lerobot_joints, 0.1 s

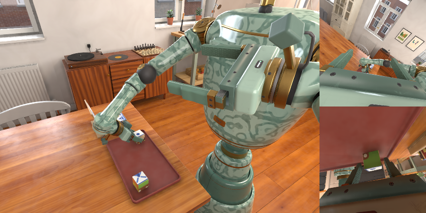R joints 60 21 -83 43 133 -136 -113, 398 -268 43, -69 -12 -71, 16 -99 2, 64. L joints 45 59 -17 127 -83 49 -15, 429 145 532, 38 -92 -7, -87 -38 30, 110. Torso joints 395. Base. Camera 638 394 649, -42 -74 -53, -87 49 0
{"right_j1.pos": 60.3, "right_j2.pos": 20.8, "right_j3.pos": -82.8, "right_j4.pos": 43.4, "right_j5.pos": 133.2, "right_j6.pos": -136.4, "right_j7.pos": -113.2, "right_grip.pos": 58, "left_j1.pos": 44.5, "left_j2.pos": 58.7, "left_j3.pos": -17.1, "left_j4.pos": 127.3, "left_j5.pos": -82.9, "left_j6.pos": 48.9, "left_j7.pos": -14.7, "left_grip.pos": 100, "t1.pos": 394.7, "forward.pos": 0.0, "left.pos": 0.0, "turn_left.pos": 0.0}

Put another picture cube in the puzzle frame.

{"right_j1.pos": 59.7, "right_j2.pos": 24.4, "right_j3.pos": -81.8, "right_j4.pos": 50.7, "right_j5.pos": 130.3, "right_j6.pos": -132.7, "right_j7.pos": -112.2, "right_grip.pos": 58, "left_j1.pos": 44.6, "left_j2.pos": 58.7, "left_j3.pos": -17.2, "left_j4.pos": 127.4, "left_j5.pos": -83.0, "left_j6.pos": 48.9, "left_j7.pos": -14.6, "left_grip.pos": 100, "t1.pos": 394.8, "forward.pos": -0.1, "left.pos": -0.2, "turn_left.pos": 0.0}
